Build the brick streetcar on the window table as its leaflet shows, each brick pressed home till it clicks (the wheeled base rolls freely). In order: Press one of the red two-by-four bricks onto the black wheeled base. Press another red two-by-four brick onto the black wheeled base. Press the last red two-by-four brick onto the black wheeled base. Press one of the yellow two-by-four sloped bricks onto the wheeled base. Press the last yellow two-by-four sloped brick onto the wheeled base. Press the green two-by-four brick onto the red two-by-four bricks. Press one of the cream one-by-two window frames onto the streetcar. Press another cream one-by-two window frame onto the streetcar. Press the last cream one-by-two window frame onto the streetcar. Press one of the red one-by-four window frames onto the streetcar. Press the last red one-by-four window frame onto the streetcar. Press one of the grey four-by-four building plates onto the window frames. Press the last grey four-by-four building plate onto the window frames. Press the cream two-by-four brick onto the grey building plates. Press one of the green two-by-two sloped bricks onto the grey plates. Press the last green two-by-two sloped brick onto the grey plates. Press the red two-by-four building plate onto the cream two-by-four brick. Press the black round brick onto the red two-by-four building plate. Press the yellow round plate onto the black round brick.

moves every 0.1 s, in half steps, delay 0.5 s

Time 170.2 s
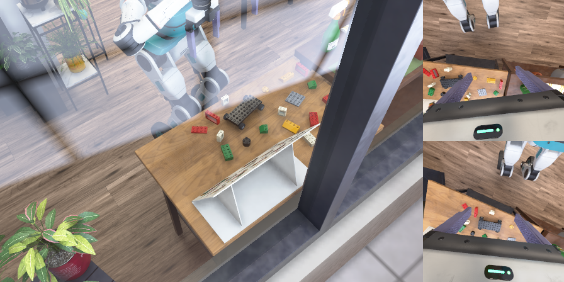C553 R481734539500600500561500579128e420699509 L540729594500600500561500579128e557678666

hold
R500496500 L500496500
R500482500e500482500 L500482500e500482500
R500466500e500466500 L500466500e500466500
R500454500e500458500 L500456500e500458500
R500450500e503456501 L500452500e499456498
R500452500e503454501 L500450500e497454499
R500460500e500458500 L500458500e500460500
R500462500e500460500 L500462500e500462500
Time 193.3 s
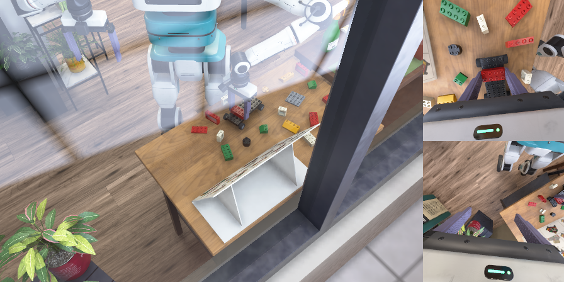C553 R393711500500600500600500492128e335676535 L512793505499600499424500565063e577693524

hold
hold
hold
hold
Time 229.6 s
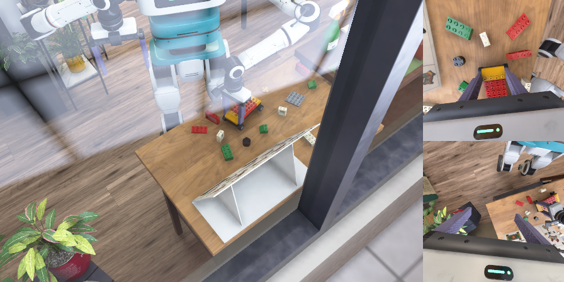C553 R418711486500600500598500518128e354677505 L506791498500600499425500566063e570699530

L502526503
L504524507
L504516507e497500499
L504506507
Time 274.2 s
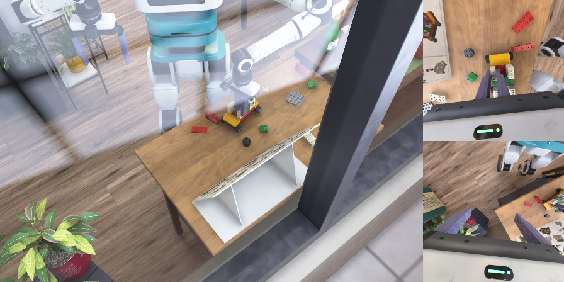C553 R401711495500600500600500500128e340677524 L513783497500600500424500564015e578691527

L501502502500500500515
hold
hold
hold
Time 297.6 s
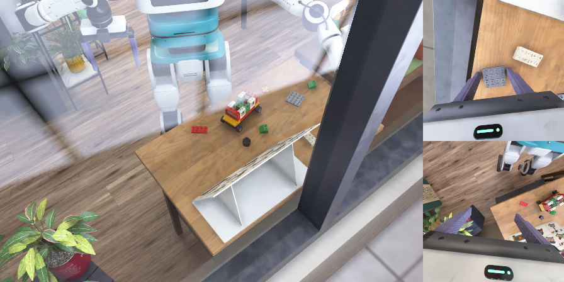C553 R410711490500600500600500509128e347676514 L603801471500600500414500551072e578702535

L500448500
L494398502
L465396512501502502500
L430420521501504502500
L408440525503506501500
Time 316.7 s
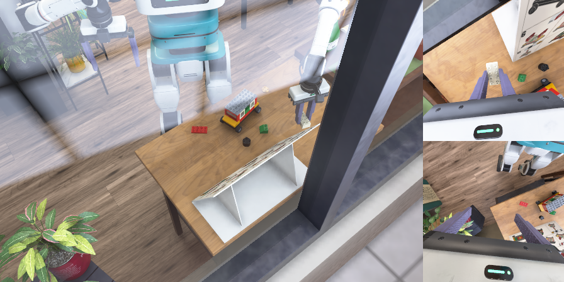C553 R410711490500600500600500509128e347676514 L564772482501600499402500480031e590686551

L392510551501554502500e476492453
L395526548501554502500
L405536544501550502500
L443524526501530502500
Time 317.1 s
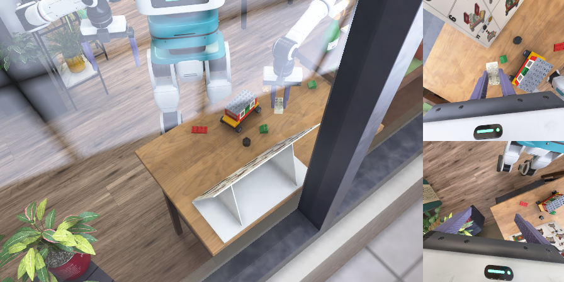C553 R410711490500600500600500509128e347676514 L541766493501600499402501521031e589685549

L482508509
hold
hold
hold
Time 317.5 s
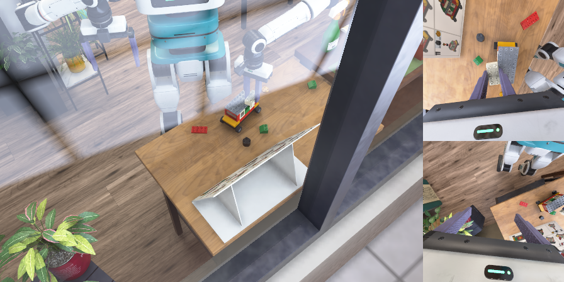C553 R410711490500600500600500509128e347676514 L518770505501600499419501559031e582686537

hold
hold
hold
hold
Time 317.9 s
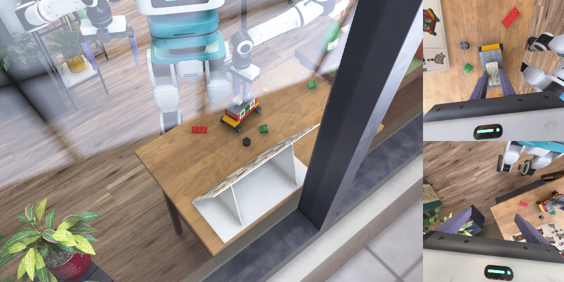C553 R410711490500600500600500509128e347676514 L514772507500600500424500565031e581686535

L500506500
L500510500
L500510500
L500510500
hold
L498502501
L498504504
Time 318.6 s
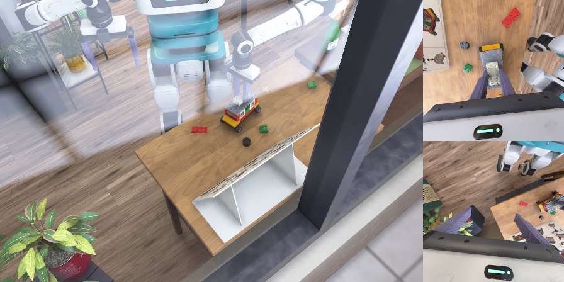C553 R410711490500600500600500509128e347676514 L514773507500600500424500565031e581687535

hold
L499510503
L500518500
L501524502
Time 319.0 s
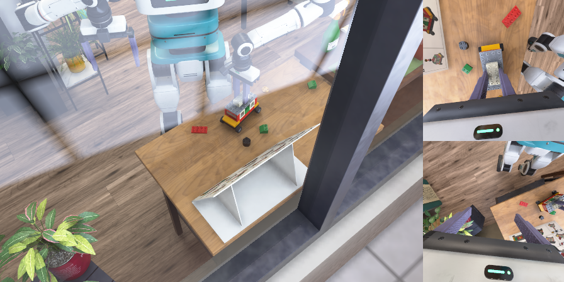C553 R410711490500600500600500509128e347676514 L514774507500600500424500565031e580687535

L502530503
L503528505
L504524507
L504516507
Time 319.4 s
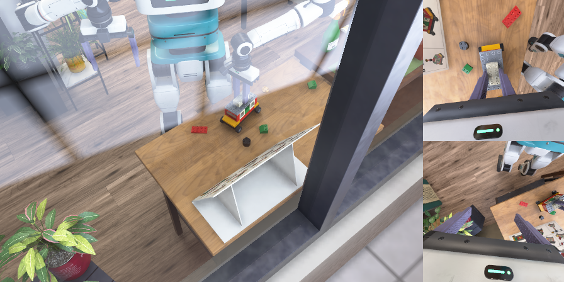C553 R410711490500600500600500509128e347676514 L513774507500600499424501565031e580687535

L503506505
L502504503
hold
hold
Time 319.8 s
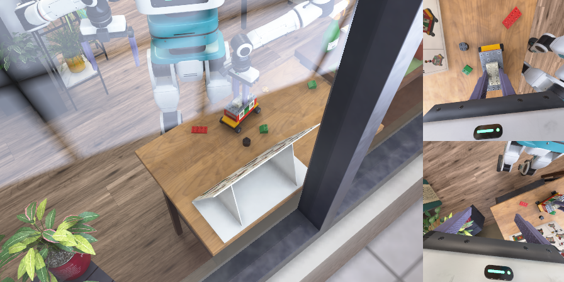C553 R409711491500600500600500509128e347676514 L513775506500600499424501565031e580688535

hold
L501504502502500499516
hold
L501502502
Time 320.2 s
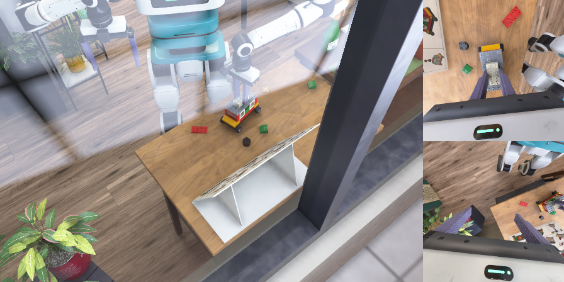C553 R410711490500600500600500509128e347676514 L513775507500600499424500565031e581688535

hold
hold
hold
L500478500
L505454497500504500500
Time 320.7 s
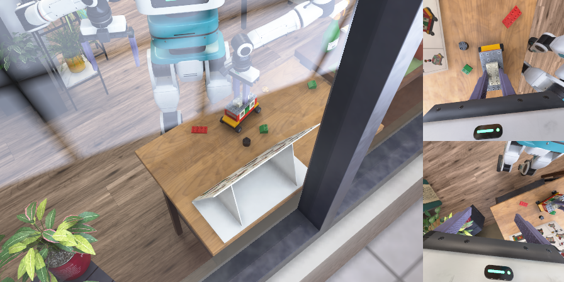C553 R410711490500600500600500509128e347676514 L513775507500600499424500565045e580688535

L525440481500524500500
L548444463500544500500
L562482452501552502500e516486528
L567528446501554502500
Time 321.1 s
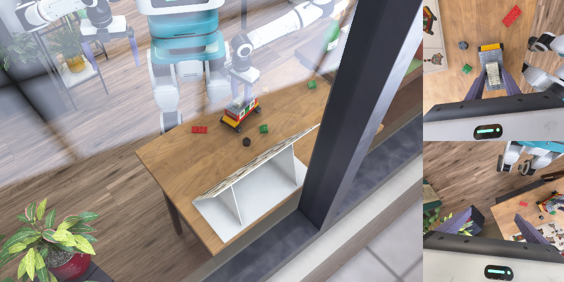C553 R410711490500600500600500509128e347676514 L514773507500600500424500565047e580687535

L562562449500554500500
L553582460499554498500
L539592469499556498500
L529592478499552498500
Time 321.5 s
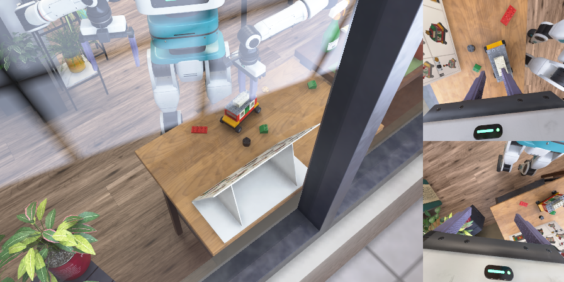C553 R410711490500600500600500509128e347676514 L523764500500600500445500584047e584683541

L516558487497532499500
L505520497
hold
hold
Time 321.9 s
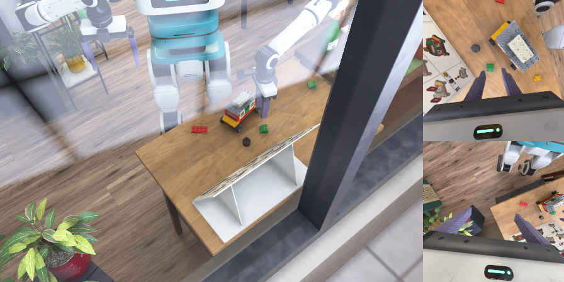C553 R410711490500600500600500509128e347676514 L534780490500600501484499599047e584689540

L498530501
L498558501e485520481
L499554498
L499534498
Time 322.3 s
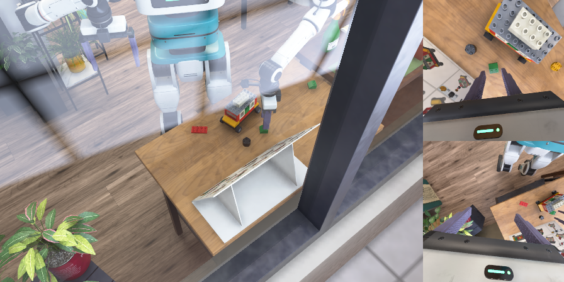C553 R410711490500600500600500509128e347676514 L536788488500600500498500600047e584692540

L498518501500500500500
hold
hold
hold
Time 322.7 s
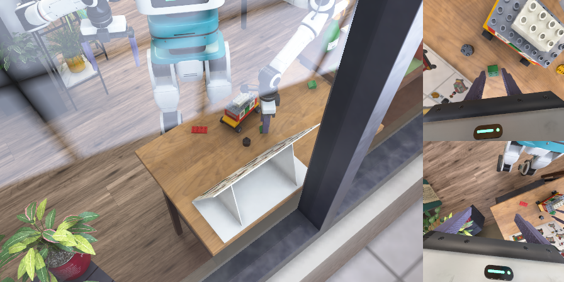C553 R410711490500600500600500509128e347676514 L536797488500600500498500600047e582695537

L502500499500500500475
hold
L500500500
hold
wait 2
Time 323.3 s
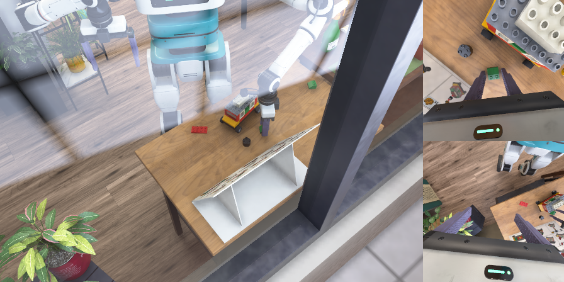C553 R410711490500600500600500509128e347676514 L536799489500600500498500600047e581696537

hold
hold
L500446500
L498394501500496500500
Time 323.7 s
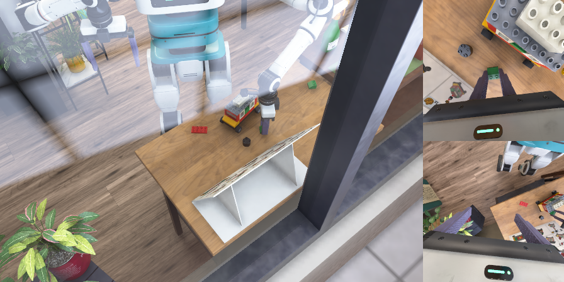C553 R410711490500600500600500509128e347676514 L536799488500600500498500600031e581696537

L484388506500478500500
L471402510502456499500
Re498500501 L454416514502446499500e493464490
L437428518501446502500
L423444522501446502500
L416464525500446500500
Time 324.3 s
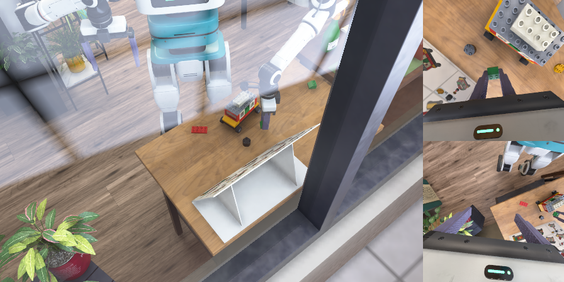C553 R410711490500600500600500509128e347676514 L535784489500600499494501600031e584689540

L413498524500446500500
L420522524501450502500
L452520515501470502500
hold
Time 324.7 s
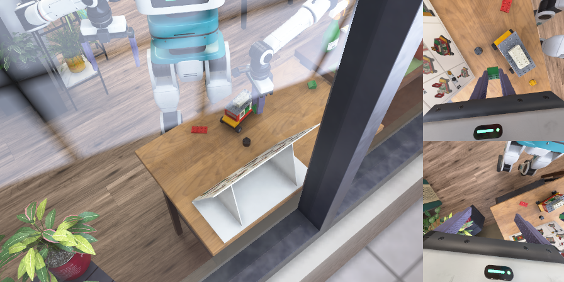C553 R410711490500600500600500509128e347676514 L524767492500600499456500590031e581683536

L498502501501498502500
hold
hold
hold
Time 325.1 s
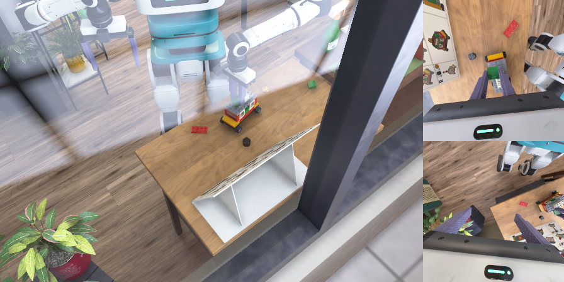C553 R410711490500600500600500509128e347676514 L506767498500600500426500567031e573684527

hold
hold
L501514497e499500498
L499528496e493502493
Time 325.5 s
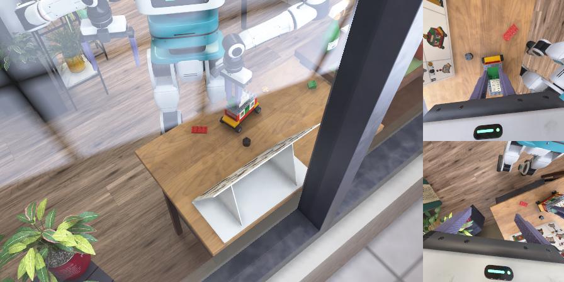C553 R410711490500600500600500509128e347676514 L506767498500600500424500566031e573684527

L499526498e498512497
L501520502e504512502
L502516503e504508502
L502512503
L501508502
L499502503
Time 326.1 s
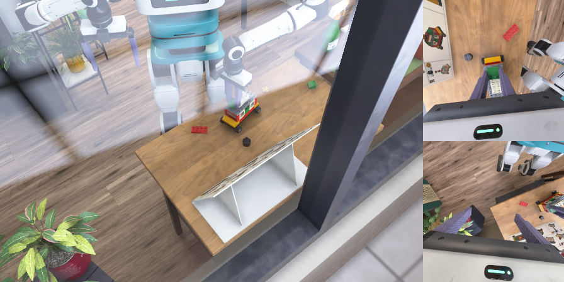C553 R410711490500600500600500509128e347676514 L506771498500600501425500566031e573686526

L498502504
L497504502500500500500
L498510501
L501516502
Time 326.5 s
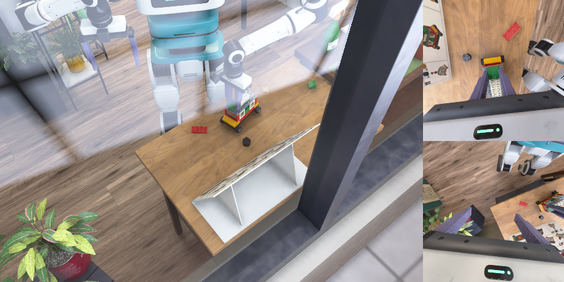C553 R410711490500600500600500509128e347676514 L506774498500600500424500566031e573687526

L501520502
L501522502
hold
hold
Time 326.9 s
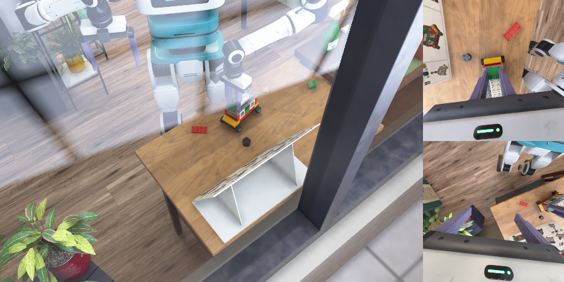C553 R410711490500600500600500509128e347676514 L506774498500600499424501565031e573687526

L503512505
L503504505
hold
hold
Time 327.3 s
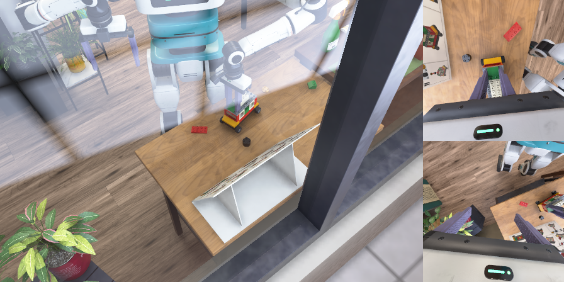C553 R409711491500600500600500509128e347676514 L506775498500600500424500565031e573688526

L500502500
hold
hold
L500502500500500500516
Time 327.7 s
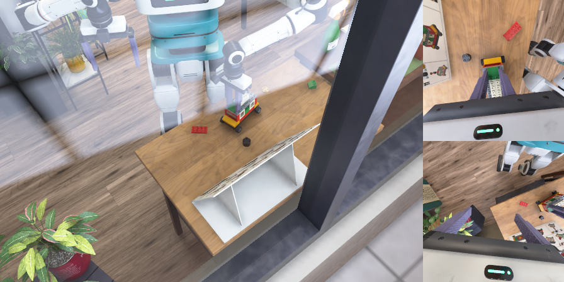C553 R410711490500600500600500509128e347676514 L506775498500600500424500565031e573688527

hold
L500500500
hold
L500500500
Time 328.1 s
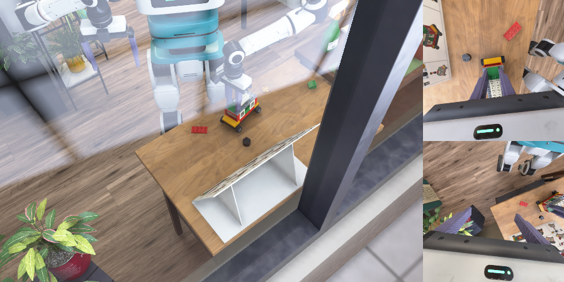C553 R410711490500600500600500509128e347676514 L506775498500600500424500565031e573688527

hold
hold
hold
L500464500
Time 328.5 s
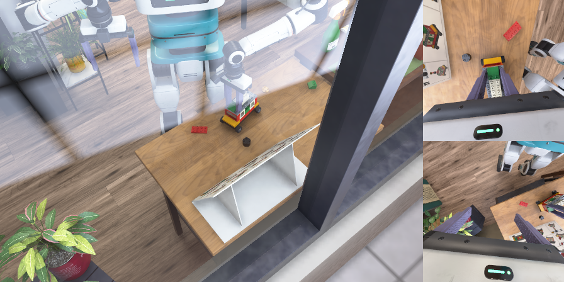C553 R410711490500600500600500509128e347676514 L506775498500600500424500565047e573688527

L500432500
L500450500
hold
hold
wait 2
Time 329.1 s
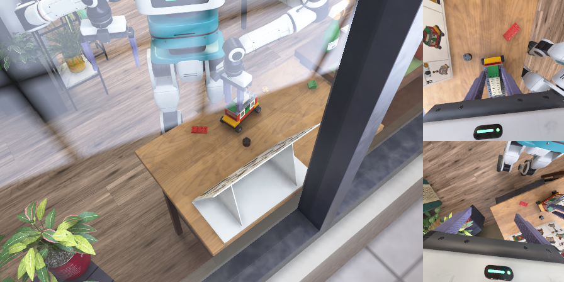C553 R410711490500600500600500509128e347676514 L506768498500600499424500565047e574684528

B500500501
B500500510
B500500527
R503500501 L503500501 B500500544
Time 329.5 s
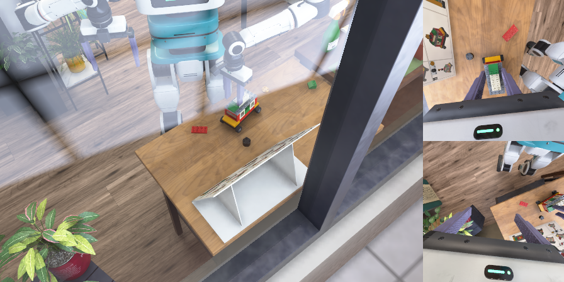C553 R410711490500600500600500509128e347676514 L506766498500600500424500565047e574683528

R504500499 B500500555
L503500501 B500500558
B500500555
B500500545
B500500529
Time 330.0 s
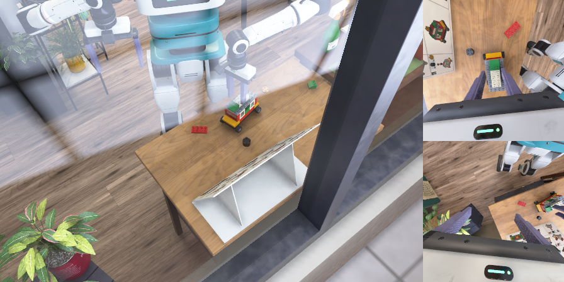C553 R417711487500600500599500517128e353676506 L513766502500600500420500559047e578683537

L497500499
R496500501
hold
R500500500
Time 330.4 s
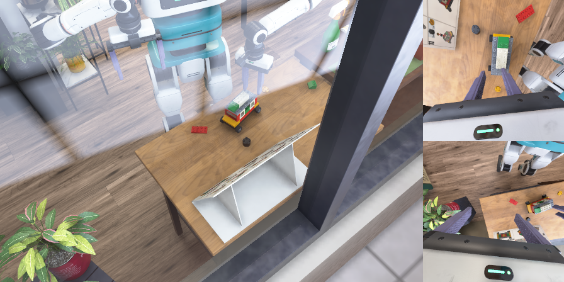C553 R435711482500600500594500533128e368676490 L527766513500600500411500545047e586683558

hold
hold
hold
L544492523500462500500
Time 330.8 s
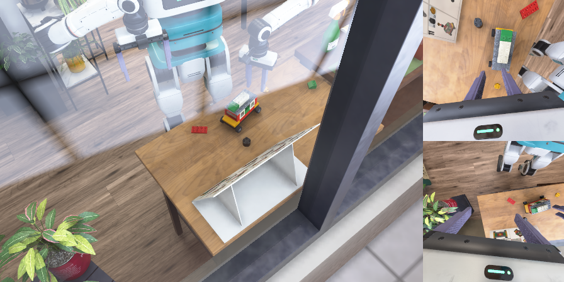C553 R437711481500600500594500534128e370676488 L528766514500600500410500544047e586683560

L589488547500422500500
L604496558500408500500
L604508558500408500500
L602520555500410500500
L600526556502410499500
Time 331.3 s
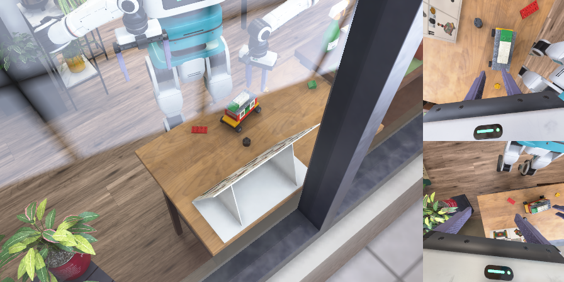C553 R437711481500600500594500534128e370676488 L529766515500600500408500540047e588683564

L600532556502410499500
L598538553502410499500
L595546552502410499500
L593554549502412499500
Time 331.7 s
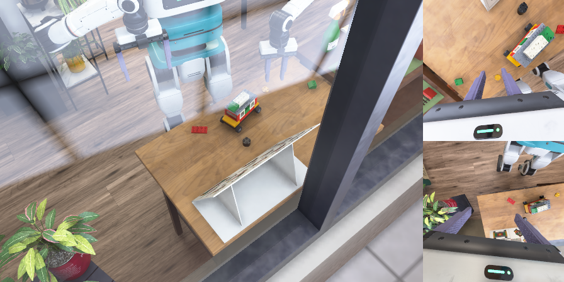C553 R437711481500600500594500534128e370676488 L552766527500600499404499471047e596686591

L586566546499412498500
L574568539499416498500
L544542523502448499500
L514514507
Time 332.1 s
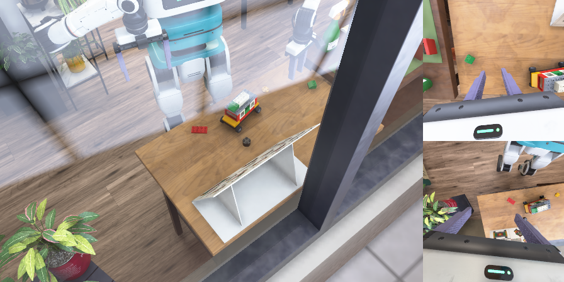C553 R437711481500600500594500534128e370676488 L575773538499600500446500416047e595688610

L500500500499500498500
hold
hold
L499532498
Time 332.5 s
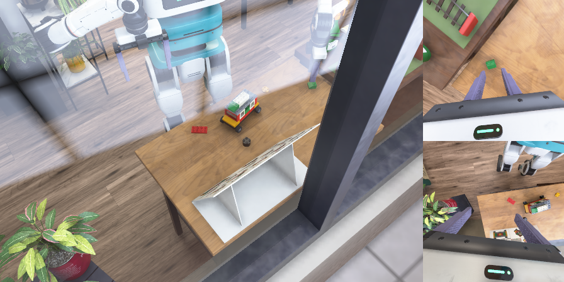C553 R437711481500600500594500534128e370676488 L592787547499600500507500400047e594690616

L498560497
L499554498e508504473
L500534500
L501514497
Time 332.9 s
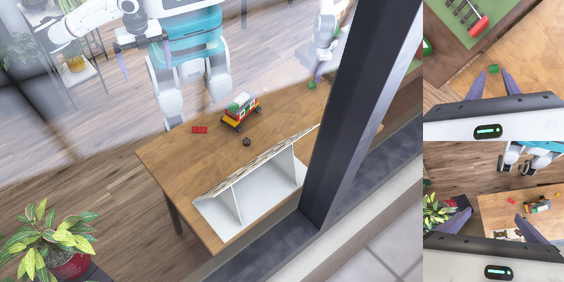C553 R437711481500600500594500534128e370676488 L593788548500600500509500400047e594690616

hold
L500500500
hold
L500500500500500500475
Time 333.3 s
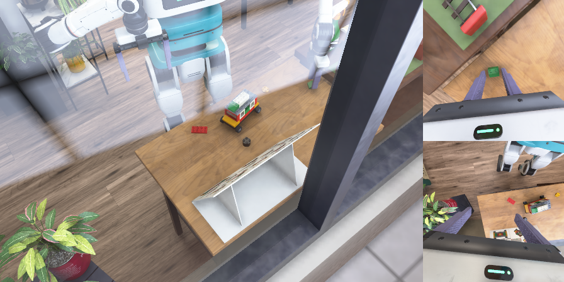C553 R437711481500600500594500534128e370676488 L593798547500600500509500400047e595691611

hold
hold
hold
hold
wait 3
